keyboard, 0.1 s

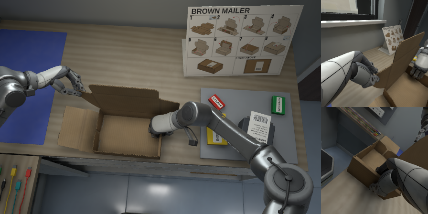R 5 984 232, -1 100 0, -100 -1 0, 3, tips 17 41 134, 26 60 135, 7 59 135, -11 58 131. L -279 823 344, 51 82 -26, -45 0 -89, 0, tips 18 -44 134, 26 -58 137, 6 -57 134, -11 -52 132. Base. Camera 1882, 0 94 33, 100 0 0

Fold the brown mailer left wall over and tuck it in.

R> x3 L> d1 w3 e4
